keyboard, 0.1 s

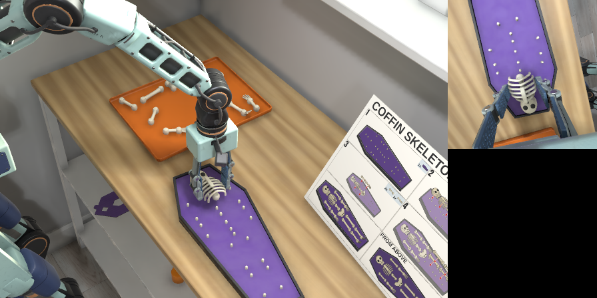R -20 1058 930, -1 100 0, -87 -1 -49, 58. Base. Camera 1930, 0 71 70, 100 -1 0

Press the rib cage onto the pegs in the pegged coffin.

> f5 s2 x13
